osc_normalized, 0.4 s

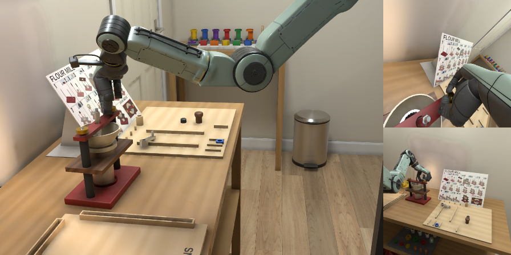R 524 510 190, 0 0 -100, 94 -35 0, 3, tips 27 39 128, 24 69 130, 8 54 76, -13 52 68. Base. Camera -524 1048 582, 73 -58 -36, -63 -77 -3

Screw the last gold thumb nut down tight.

[0.002, 0.001, 0.002, -0.002, 0.000, -0.005, 0.95, 0.020, 0.003, 0.001, 0.000, 0.014, 0.004, 0.000, -0.001, -0.001, 0.000, 0.000, -0.001, 0.000, 0.000, 0.000]
